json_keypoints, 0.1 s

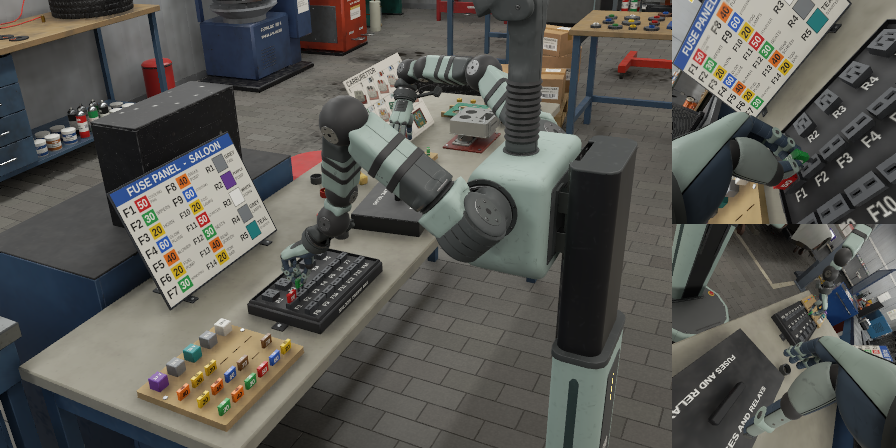R 520 -427 196, 0 0 -100, -14 99 0, 81, tips 13 -10 103, 18 89 104, 3 90 105, -11 90 102. L 511 143 65, 5 0 -100, -99 -9 -5, 2, tips 12 -29 104, 21 -43 106, 5 -46 105, -9 -36 47. Base. Camera -356 1321 920, 48 -75 -44, -86 -51 -6
{"right": {"points": [520.0, -427.1, 315.6, 526.6, -476.5, 195.4, 512.7, -376.8, 195.8], "thumb": [12.5, -10.3, 103.3], "index": [17.7, 89.0, 104.3], "middle": [3.3, 89.6, 105.3], "ring": [-10.5, 89.9, 102.2]}, "left": {"points": [505.2, 142.8, 184.8, 500.3, 142.2, 64.4, 522.5, 144.3, 65.6], "thumb": [11.9, -29.4, 104.2], "index": [21.1, -43.2, 105.7], "middle": [4.5, -45.5, 105.2], "ring": [-8.7, -35.8, 47.3]}, "base": [0.0, 0.0, 0.000]}

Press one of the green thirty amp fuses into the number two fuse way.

{"right": {"points": [519.7, -427.2, 315.7, 526.3, -476.6, 195.5, 512.4, -377.0, 195.9]}, "left": {"points": [504.5, 142.5, 180.5, 501.0, 141.1, 60.1, 520.8, 143.7, 61.2], "thumb": [14.7, -46.8, 97.7], "index": [17.6, -33.3, 101.6], "middle": [4.3, -37.6, 101.2], "ring": [-8.7, -35.5, 48.0]}}
